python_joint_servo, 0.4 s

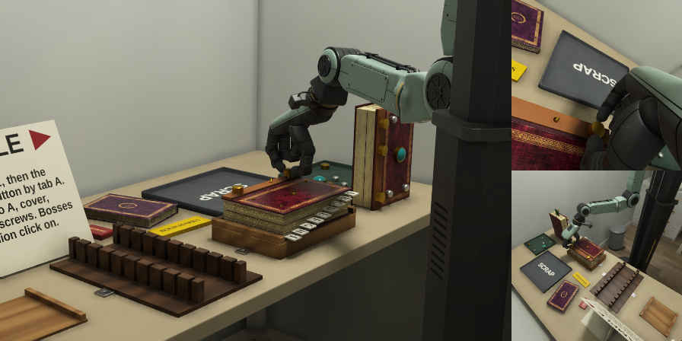R joints -16 -2 97 6 -58 -10, 536 170 91, 0 0 -100, 91 41 0, 12, tips 22 34 128, 23 78 131, 8 52 89, -14 48 79. Torso joints 823. Base. Camera -1068 545 535, 95 -18 -26, -18 -98 1
arm.servo_j([-0.280, -0.033, 1.688, 0.104, -1.020, -0.170])
arm.gripper.move(0.012)
arm.move_thumb(0.022, 0.034, 0.128)
arm.move_index(0.023, 0.078, 0.131)
arm.move_middle(0.008, 0.052, 0.089)
arm.move_ring(-0.014, 0.048, 0.079)
torso.move(0.823)
base.move(0.000, 0.000, 0.000)

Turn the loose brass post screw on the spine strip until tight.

arm.servo_j([-0.165, 0.044, 1.600, 0.438, -1.163, -0.779])
